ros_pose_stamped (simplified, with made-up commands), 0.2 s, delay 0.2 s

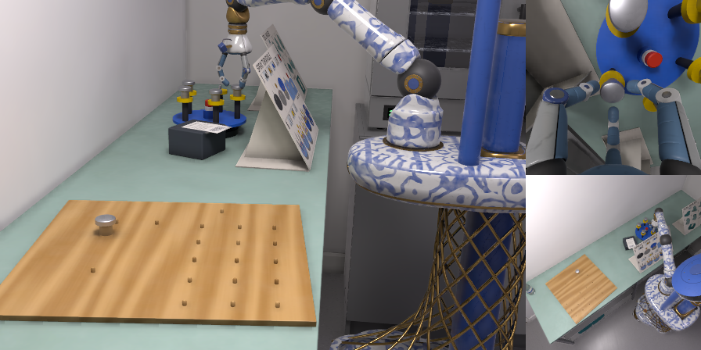R 586 -281 165, 0 0 -100, 64 -77 0, 46, tips 0 -31 147, 27 15 147, -27 16 146. Base. Camera 258 1711 530, 11 -94 -32, -99 -13 2
pose: {position: {x: 0.5865, y: -0.2807, z: 0.1650}, orientation: {x: -0.941, y: -0.338, z: -0.002, w: 0.001}}
gripper: {position: 0.0464}
thumb: {thumb_x: 0.0000, thumb_y: -0.0310, thumb_z: 0.1465}
index: {index_x: 0.0268, index_y: 0.0152, index_z: 0.1467}
middle: {middle_x: -0.0274, middle_y: 0.0160, middle_z: 0.1464}
base: {forward: 0.0000, left: 0.0000, turn_left: 0.000}

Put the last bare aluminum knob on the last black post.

pose: {position: {x: 0.6039, y: -0.2247, z: 0.1956}, orientation: {x: -0.930, y: -0.368, z: -0.003, w: 0.001}}
gripper: {position: 0.0462}
thumb: {thumb_x: 0.0000, thumb_y: -0.0314, thumb_z: 0.1465}
index: {index_x: 0.0271, index_y: 0.0150, index_z: 0.1466}
middle: {middle_x: -0.0277, middle_y: 0.0160, middle_z: 0.1463}
